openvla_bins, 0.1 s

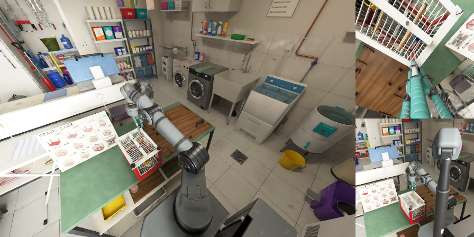R -291 59 896, 0 75 66, -88 32 -36, 23. Base. Camera 848, 0 -75 -66

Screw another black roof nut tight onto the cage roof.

128 128 128 128 128 128 1 128 128 128
